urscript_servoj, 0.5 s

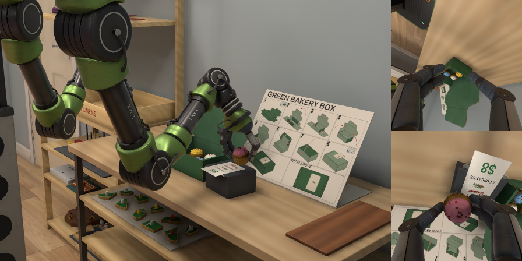R joints -15 19 107 -43 -107 -103, 592 -159 128, 23 5 -97, -23 97 -1, 43, tips 0 -30 145, 12 31 147, -12 29 146. L joints 33 21 115 25 -102 -157, 533 379 204, 12 -51 -85, 85 49 -18, 44, tips 0 31 146, 12 -30 146, -12 -30 147. Torso joints 581. Base. Camera -414 -1141 614, 62 73 -28, 77 -64 1
servoj([-0.2628, 0.3242, 1.8597, -0.7530, -1.8681, -1.7961]) # right
rq_move(168) # right
set_thumb([0.000, -0.030, 0.145]) # right
set_index([0.012, 0.031, 0.147]) # right
set_middle([-0.012, 0.029, 0.146]) # right
servoj([0.5764, 0.3650, 2.0156, 0.4325, -1.7823, -2.7352]) # left
rq_move(166) # left
set_thumb([0.000, 0.031, 0.146]) # left
set_index([0.012, -0.030, 0.146]) # left
set_middle([-0.012, -0.030, 0.147]) # left
set_torso([0.581])
set_base([0.000, 0.000, 0.0000])

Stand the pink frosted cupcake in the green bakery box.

servoj([-0.5283, 0.5040, 1.5695, -0.7928, -1.9123, -1.5828]) # right
rq_move(171) # right
set_index([0.012, 0.030, 0.147]) # right
servoj([0.5768, 0.3646, 2.0165, 0.4334, -1.7841, -2.7341]) # left
set_middle([-0.012, -0.030, 0.146]) # left
